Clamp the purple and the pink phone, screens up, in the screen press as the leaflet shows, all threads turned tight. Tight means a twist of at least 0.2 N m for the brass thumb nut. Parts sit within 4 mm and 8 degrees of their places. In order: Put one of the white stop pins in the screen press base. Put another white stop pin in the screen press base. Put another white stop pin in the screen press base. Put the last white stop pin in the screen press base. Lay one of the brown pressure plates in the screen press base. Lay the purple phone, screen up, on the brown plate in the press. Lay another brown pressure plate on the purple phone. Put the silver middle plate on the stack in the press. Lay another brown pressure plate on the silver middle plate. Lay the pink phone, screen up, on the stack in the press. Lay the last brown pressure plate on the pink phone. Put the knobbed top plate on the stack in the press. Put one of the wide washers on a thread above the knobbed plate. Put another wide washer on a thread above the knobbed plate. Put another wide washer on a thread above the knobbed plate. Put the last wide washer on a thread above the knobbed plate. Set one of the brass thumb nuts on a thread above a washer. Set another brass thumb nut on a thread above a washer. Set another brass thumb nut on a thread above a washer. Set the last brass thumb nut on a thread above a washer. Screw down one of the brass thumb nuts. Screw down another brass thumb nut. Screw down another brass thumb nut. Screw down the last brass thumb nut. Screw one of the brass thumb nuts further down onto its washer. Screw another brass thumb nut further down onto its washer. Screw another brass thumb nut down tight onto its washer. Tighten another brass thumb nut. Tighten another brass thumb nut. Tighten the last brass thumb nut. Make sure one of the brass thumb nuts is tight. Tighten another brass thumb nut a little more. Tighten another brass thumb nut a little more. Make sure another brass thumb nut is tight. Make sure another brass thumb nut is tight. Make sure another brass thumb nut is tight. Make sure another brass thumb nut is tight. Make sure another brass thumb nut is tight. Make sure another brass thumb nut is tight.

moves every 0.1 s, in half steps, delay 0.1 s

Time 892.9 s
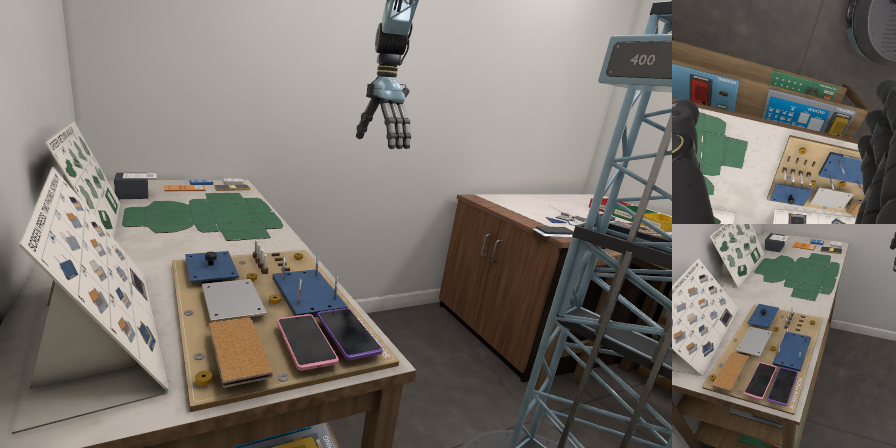C519 R539536568500600500559500419152t500408676i530590678m500590678r470590678e552395478

hold
R500504500
R500512500e500512500
R500526500e500526500
R501538498e500538500
R501546498e499544502
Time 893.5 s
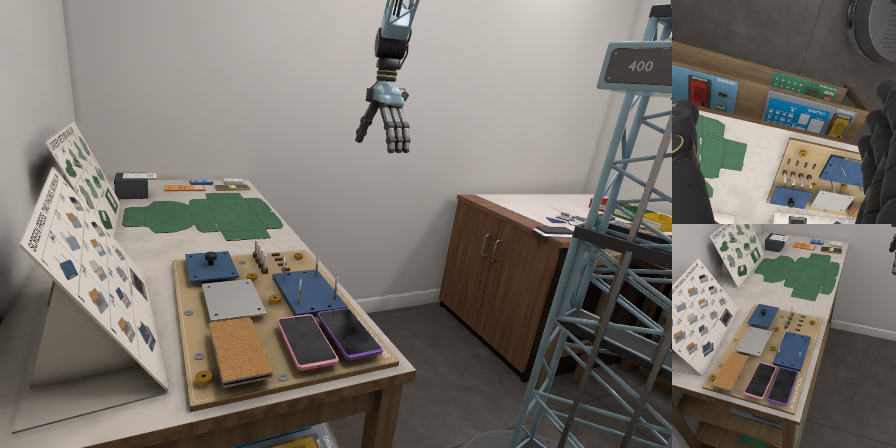C519 R538541568500600500559500419152t500408676i530590678m500590678r470590678e551400478

R500548500e499544502
R500542500e500542503
R500542500e500542500
R501540498e500540500
R500536500e500538500
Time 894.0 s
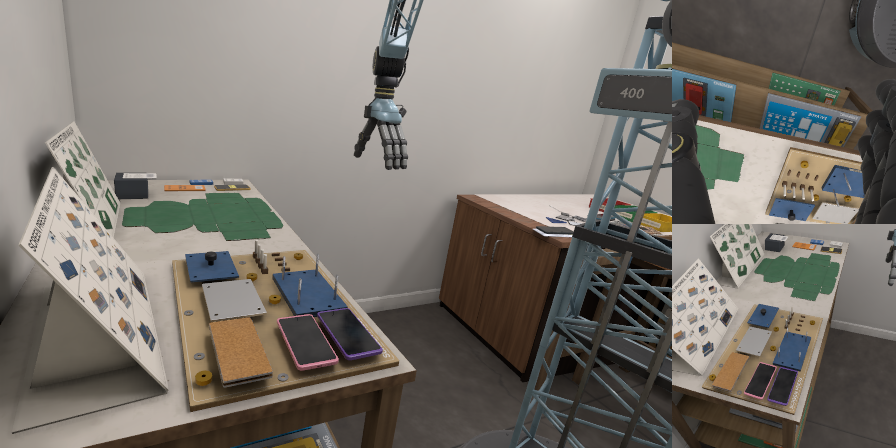C519 R538553568500600500559500419152t500408676i530590678m500590678r470590678e551412478

R500536500e500538500
R500540500e500540500
R501542498e500540500
R501536498e501538498
R500540500e501540498
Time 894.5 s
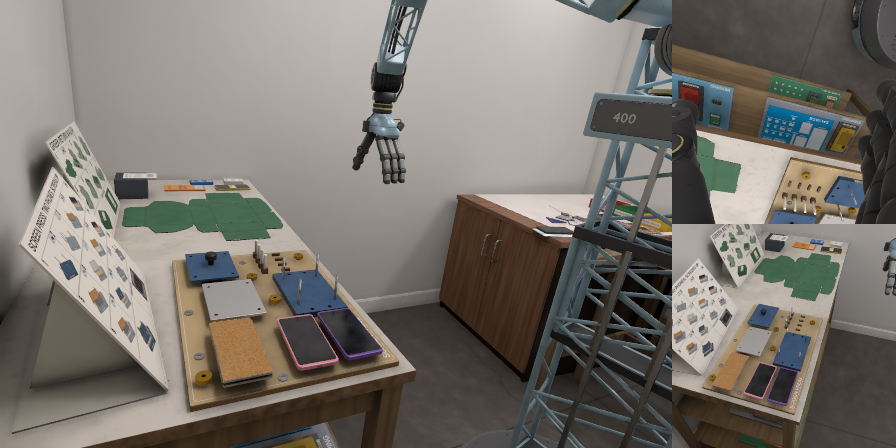C519 R538564568500600500559500419152t500408676i530590678m500590678r470590678e551423478

R500542500e500544500
R500542500e500544500
R500538500e501540498
R501530498e503534497
R501516498e501520496
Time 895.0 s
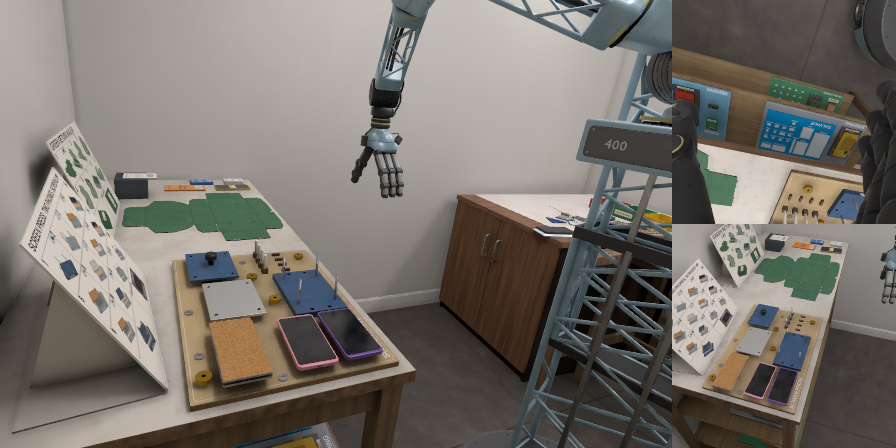C519 R538574568500600500559500419152t500408676i530590678m500590678r470590678e552433478

R500504500
hold
hold
hold
hold
hold
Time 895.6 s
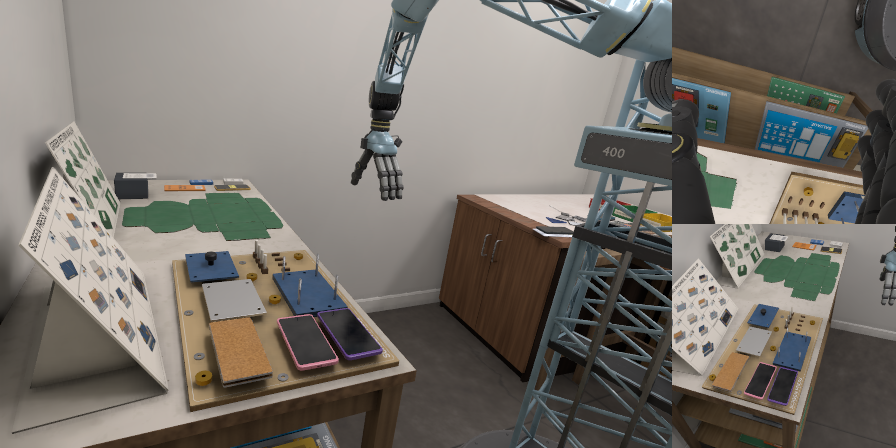C519 R538575568500600500559500419152t500408676i530590678m500590678r470590678e552434478

R500498500e501502498
Re504506495
Re506510492
Re506514490
Re506514490
Re506514490
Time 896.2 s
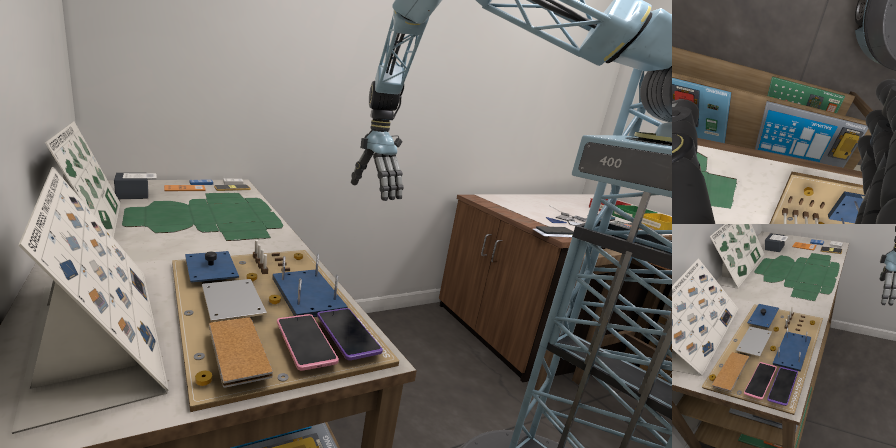C519 R538575568500600500559500419152t500408676i530590678m500590678r470590678e553436476

R500500500e505516491
Re504514493
R500502500e504510495
hold
hold
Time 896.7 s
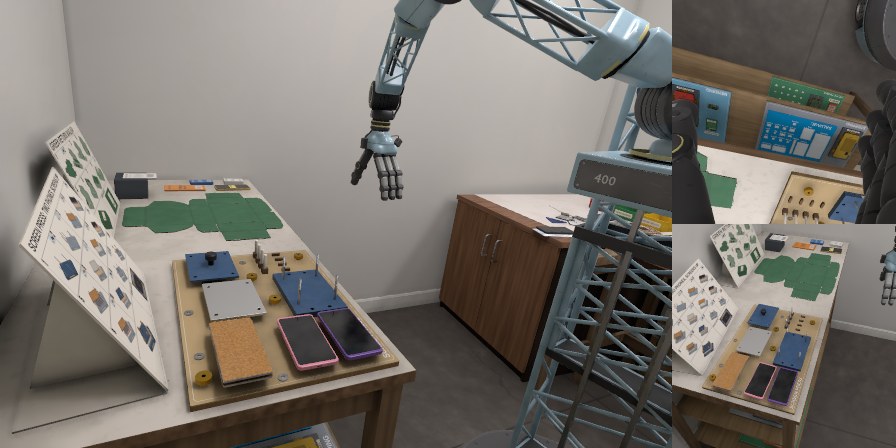C519 R538575568500600500559500419152t500408676i530590678m500590678r470590678e554440474

hold
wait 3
Ri500504499r500504499
Ri500514494r500514494
Ri500522488r500522488
Ri500521488r500521488
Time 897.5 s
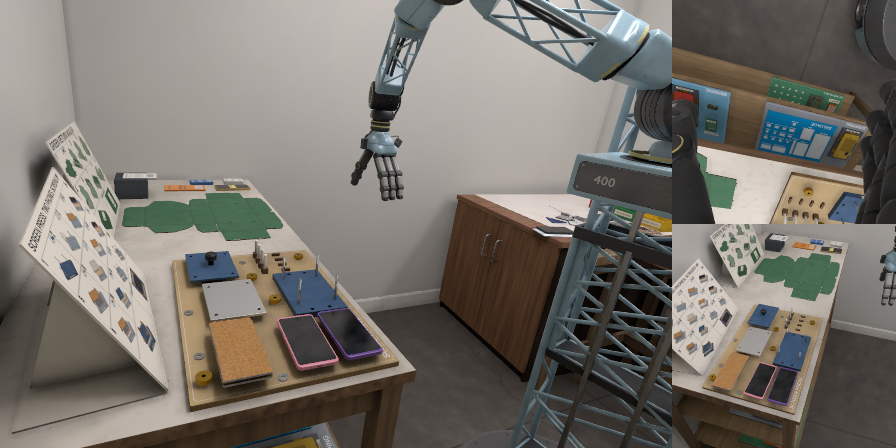C519 R538575568500600500559500419152t500408676i530595677m500590678r470595677e554440474

Ri500516489r500516489
Ri500513490r500513490
Ri500505495r500505495
hold
Rt500501500i500507494r500507494
R498498499500498500500t500504500i500508493m500496500r500508493
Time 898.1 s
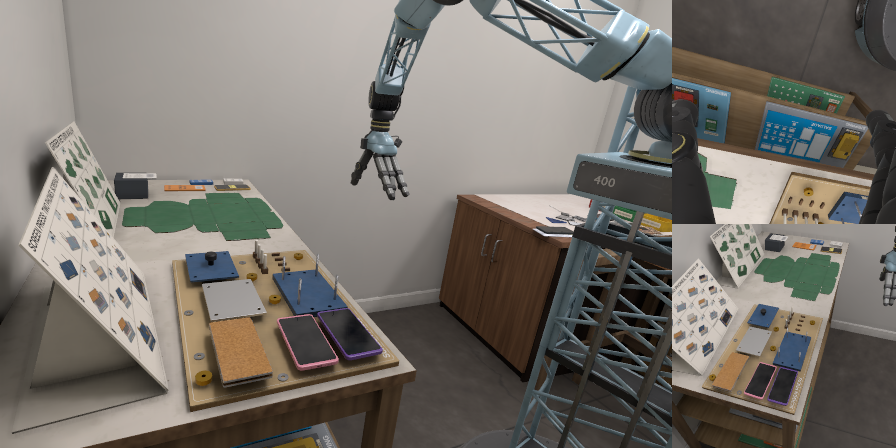C519 R538575568500600500559500419152t500407676i530616664m500590678r470616664e554440474

R494498495t500507500m500493500
R488500490500496500500t500510500m500490500
R483500486500492500500t500511500m500490500
R480500483500490500500t500510499m500489499
R477498481500490500500t500508499m500489499
